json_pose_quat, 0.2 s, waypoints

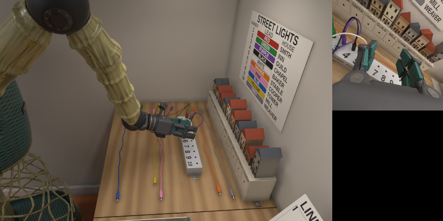R 815 -254 124, 93 -12 -34, -2 -96 28, 60. Base. Camera 483 -939 718, 27 79 -55, 95 -32 1
{"arm": {"position": [0.815, -0.254, 0.124], "rotation": [0.125, 0.815, 0.071, 0.561], "gripper": 0.060}, "base": [0.000, 0.000, 0.000]}

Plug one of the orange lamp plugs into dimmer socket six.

{"arm": {"position": [0.822, -0.289, 0.123], "rotation": [0.132, 0.860, 0.175, 0.462]}}
